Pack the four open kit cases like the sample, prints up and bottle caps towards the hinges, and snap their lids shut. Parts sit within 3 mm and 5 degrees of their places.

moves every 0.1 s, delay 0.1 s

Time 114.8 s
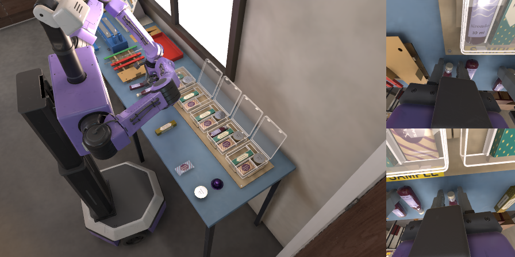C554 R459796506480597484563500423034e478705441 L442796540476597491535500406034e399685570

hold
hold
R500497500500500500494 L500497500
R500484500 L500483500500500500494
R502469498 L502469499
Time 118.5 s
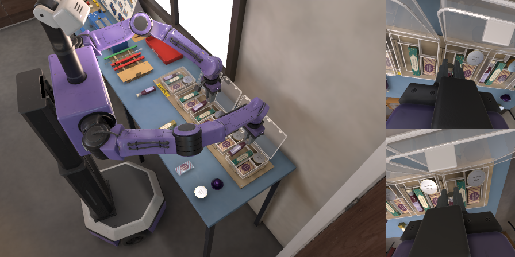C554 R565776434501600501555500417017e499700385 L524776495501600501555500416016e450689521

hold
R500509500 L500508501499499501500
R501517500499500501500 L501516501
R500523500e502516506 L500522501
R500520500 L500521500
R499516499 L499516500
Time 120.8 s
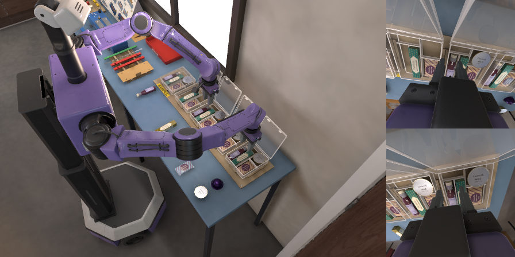C554 R561783430501600500555499417041e499701379 L520780497501600500555500417028e449688525

R455500455e479491438 L443484523e464464537
R454501454e475496440 L441488524e462469535
R455502454e471499444 L441491525
R455502454e466504445 L441493525
R455503454e461510446 L441495525
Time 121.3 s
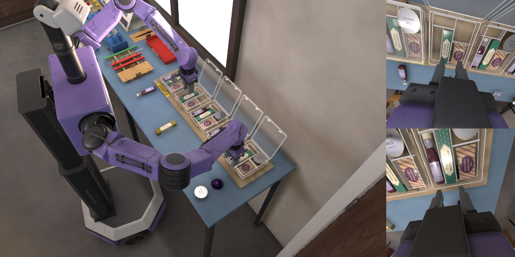C554 R541783410501600500555500417041e489696352 L495773507501600500555499417028e433672541

R454503454e456517448 L441496525500500502500
R455505454e451525452 L440498525
R456506456 L441500524
R461508461 L448503521
R468508468 L457504518
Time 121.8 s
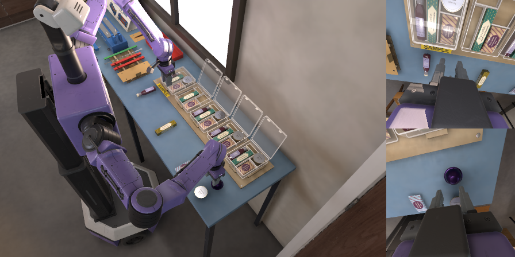C554 R521784389501600501555500417041e468705328 L468771519501600500555500417028e411664554

R479508478 L471504512500500501500
R488506487 L484504507
R495504494 L494503503
hold
L499500500
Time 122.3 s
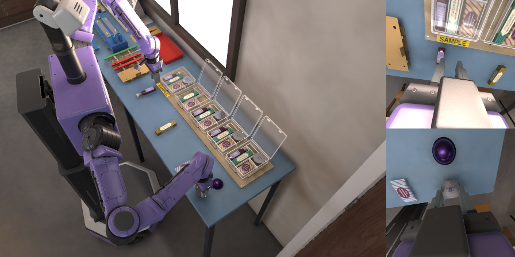C554 R511787380501600500555500417041e453716321 L455773524500600500555499417028e400664558

hold
hold
R500500500500500500527
hold
hold
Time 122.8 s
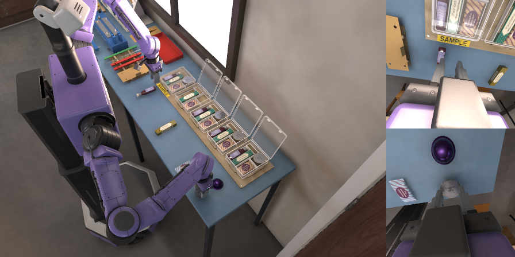C554 R511787380500600500555500417052e453716321 L455773524500600500555500417028e400664558

hold
R500500500
R500505500
R500511500
R500513500
R501510500
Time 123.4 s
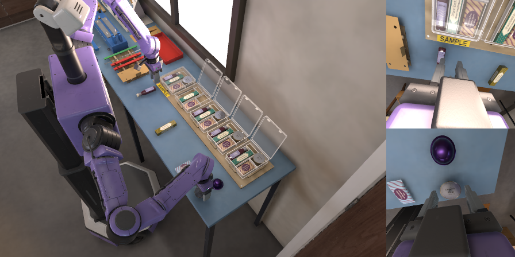C554 R511790380500600500555500417068e454715321 L455773524500600500555500417028e400664558

R500505500
R500502500
hold
hold
R500500500500500500480 L500500501500500500506
hold
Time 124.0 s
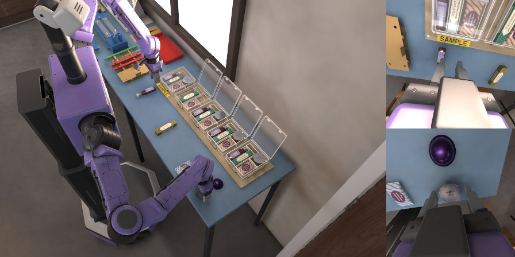C554 R511792380500600500555500417068e455715321 L455773524500600500555500417028e400664558

hold
hold
hold
hold
hold
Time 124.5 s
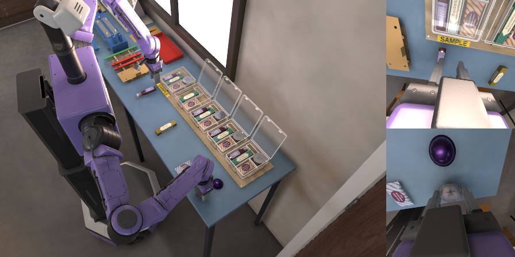C554 R511792380500600500555500417053e455715321 L455773524500600500555500417034e400664558

hold
R500497500500500500493 L499500499500501500500
R500483500500500500504 L497500499499510501500e497507507
R500470503 L494500498498521502500
R500471516 L490501498497531503500
R500482532 L487502498497537503500e491517514
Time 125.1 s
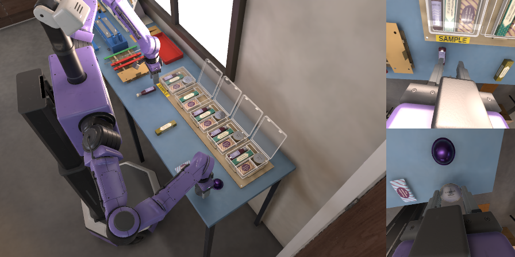C554 R511785380501600500555500417052e453715321 L453773524498600498541499409034e399666560

R501491547 L487503498496540503500e491519514
R502494556 L488504498495541503500e491520514
R502494561 L488504497495540503500e492519513
R502494563e549469544 L488504497495540502500
R501495563 L488504497494540502500
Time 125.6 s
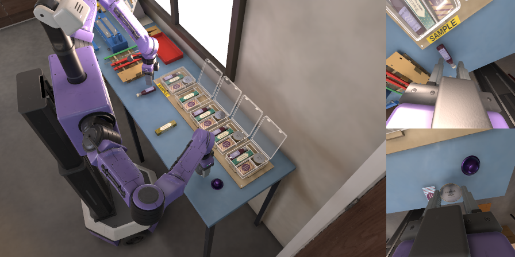C554 R512781403500600499555499417052e472702331 L447774522491599495478493403034e395674566

R501496563 L488504497493541502500
R502496563 L488505497492540501500e491518509
R503496563 L488505497492540501500e491519509
R502497563 L488505497491540500500
R502497563 L488505497491540500500
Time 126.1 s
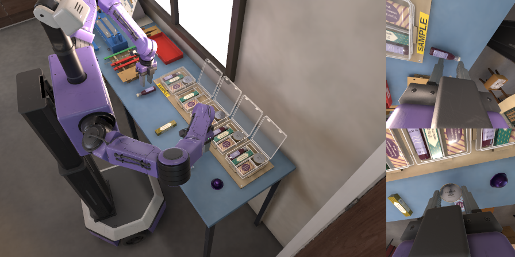C554 R513779432500600499555499417052e490691356 L442776521485598491424482437034e391682571

R502497563e517499557 L488506497490540500500
R502497563 L488506497490540500500
R502498563 L489506497489539499500
R502499563e504505557 L489506497489539499500e495516505
R502499563501500500500e501510557 L489507497488539498500
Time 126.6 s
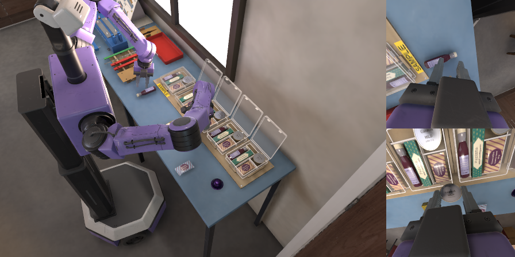C554 R514778461500600499555499417052e498690383 L437779520478597487403478499034e389689573

R502499563e497513556 L490507498488539498500
R502499563e492513557 L490507498487539498500
R502500563e488518558 L491507497487539498500
R503501563 L491508497486539497500
R503501561 L491509498486537497500
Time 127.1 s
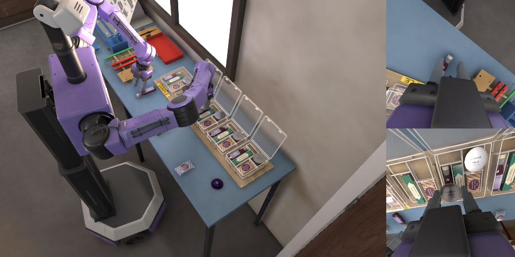C554 R515778490499600499555500417052e495696411 L432782518471594484422487561034e387695575

R503502551 L492508498488529497500
R502502539 L494507498492519498500
R501502523 L497504498496510499500
R501502512 L498502499
hold
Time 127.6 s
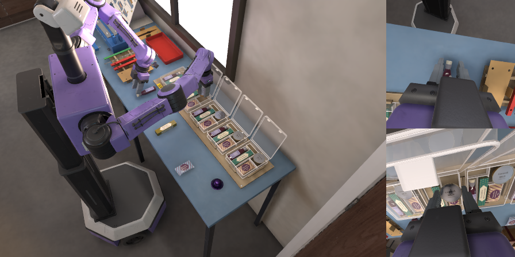C554 R515779509499600499555500417052e485705433 L429786518468593481448500586034e387699575

hold
hold
hold
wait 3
R500509500 L501514499
R500518500 L501527499499500500500
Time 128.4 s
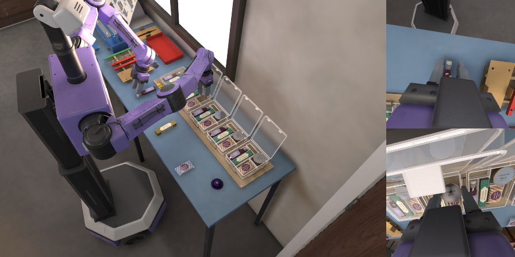C554 R515779510500600500555500417052e484706434 L429786518468593481448499586034e387699575

R500521500 L501529499
R501516500 L501519500
R501508500 L500509499500500499500
L499503499
hold
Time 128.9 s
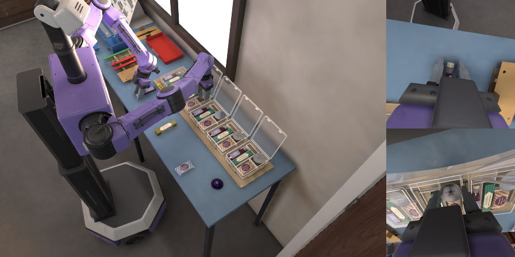C554 R516786510500600500555500417052e483710436 L429795518467592480449500586034e393701575

hold
hold
R500500500500500500512 L500500500500500500477
hold
hold
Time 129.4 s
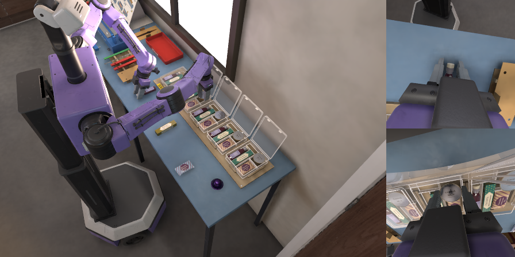C554 R515786510500600500555500417061e483710436 L429795517468593480449500586020e392701575

hold
R500498499 L500497500
R500492499 L500483500500500500494
R500485498e506492493 L502469500501498500500e484494501
R498482490 L508468500506488498500
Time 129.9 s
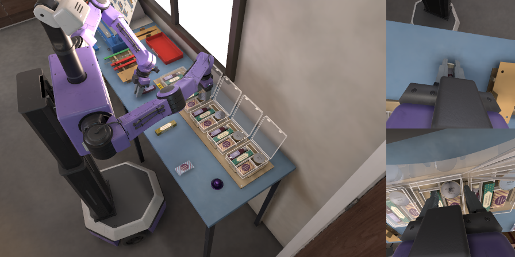C554 R515785510500600500555500417064e483709435 L429792517468593480449501586016e391700575

R495483479 L516476501512476497500
R493485467 L525482502517464495500
R491486459 L532484503519457494500
R490487455e519473452 L536485503518453491500e516478494
R488489454e515477453 L538487504516452489500e518479492
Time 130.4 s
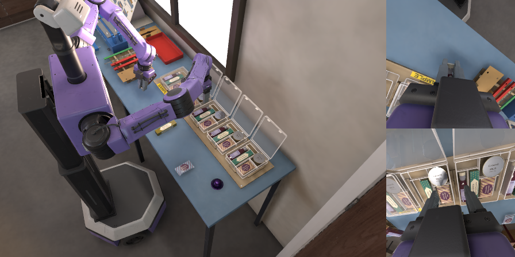C554 R513777498501600500555500417064e491699422 L439781518482598490414490551016e390694574

R488491454e512480454 L538489504513451487500e518479490
R489493454e508482456 L539490504511450486500e521478488
R490494454e505484456 L540491504509450484500e521479488
R489495453e503486456 L540492504507450483500e523481487
R489496453e501488456 L540493504504451482500e522483486
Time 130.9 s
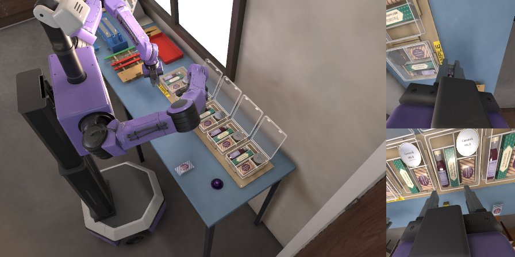C554 R508773477501600501555500417064e496689401 L457777520506600505404507473016e399683570

R489496453e498490456 L539494504502451480500e523485485
R489497454e496492456 L540495504500452478500e523488485
R489497453e494494456 L540495504498453477500e524491485
R489498453e492496455 L540495504495454475500e524494486
R489499453e490498455 L539496504493454474500e523498487
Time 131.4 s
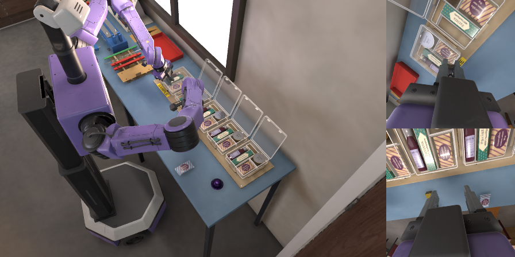C554 R503771455500600501555500417064e495684380 L476774522529594520457532415016e410677562

R489500454e487501455 L539497504490455472500e523503489
R489501453e485504454 L539498504488457471500e523508490
R489501453e482507453 L539499504487460471500e523512491
R490502454 L538500503487464472500e522516493
R490504459 L531501503489473478500e518515494
